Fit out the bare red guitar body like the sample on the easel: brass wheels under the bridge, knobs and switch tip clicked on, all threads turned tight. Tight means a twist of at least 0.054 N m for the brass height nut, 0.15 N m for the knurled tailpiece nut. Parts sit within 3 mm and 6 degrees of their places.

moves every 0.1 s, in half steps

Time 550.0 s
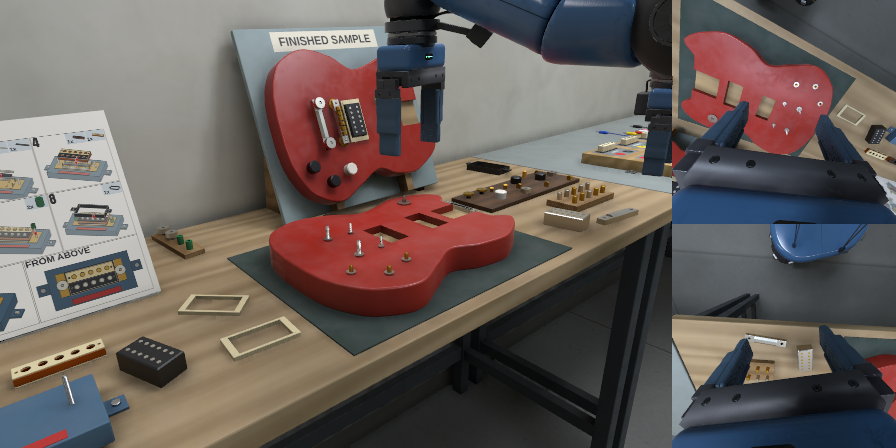C520 R636559453500600500436500423094e685525395 L526538417500600500436500423094e576502359

hold
B502501500
B506504499
B511508497
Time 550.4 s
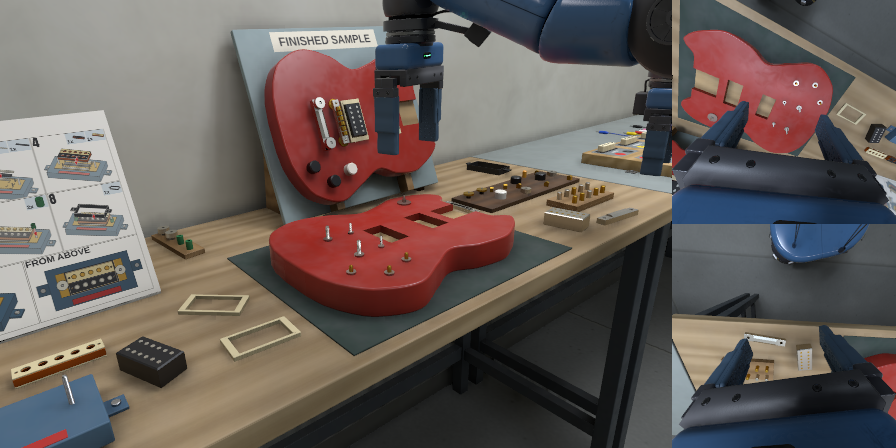C520 R635559453500600500436500423094e684525395 L525537417500600500436500423094e575502359

B517512495
B522515495
B526518494
B529520493
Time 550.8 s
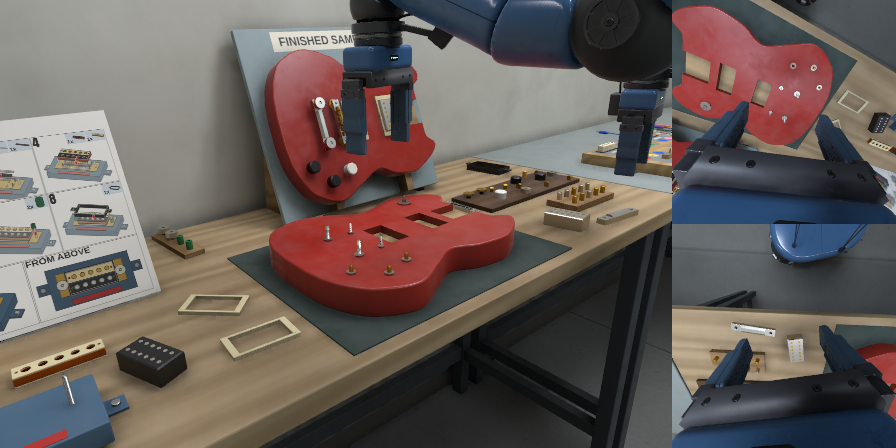C520 R624559455500600500434500424094e674525396 L513538421500600500434500424094e564502362

B532522492
B533522492
B534522492
L500500500 B533522492
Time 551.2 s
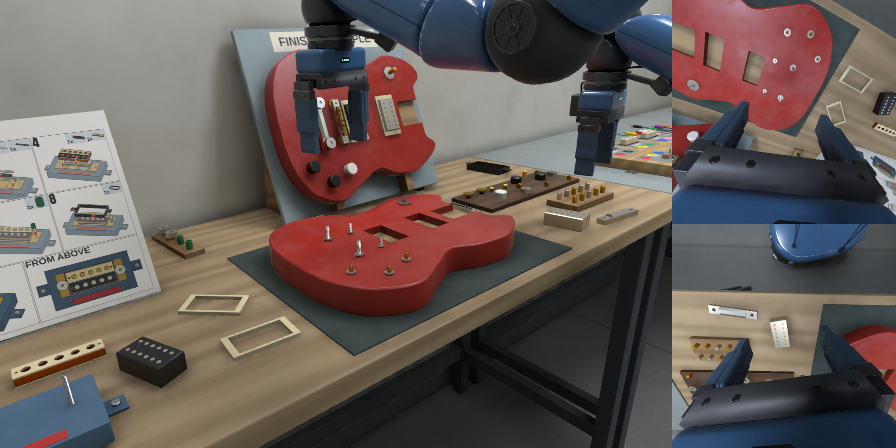C520 R611559457500600500433500426094e658525398 L499538426500600500433500426094e547502366

B532522492
B529520492
B526518493
B521515495
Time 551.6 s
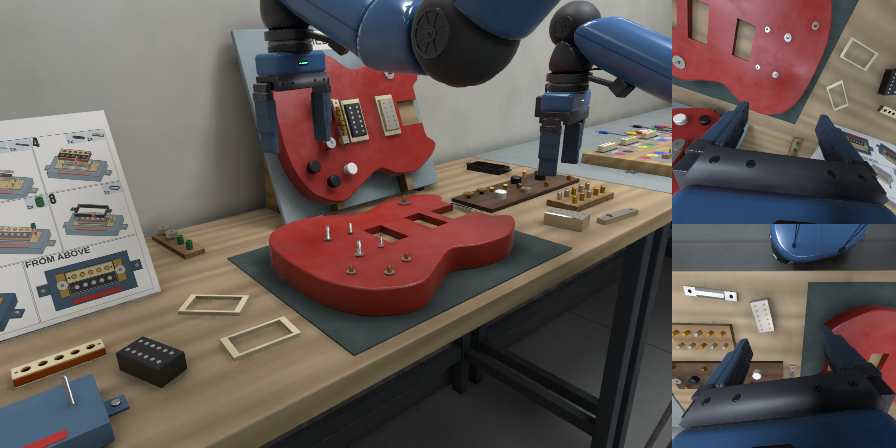C520 R597559460500600500431500428094e644525399 L485538432500600500431500428094e532502371

B517511496
B511508497
B506504499
hold
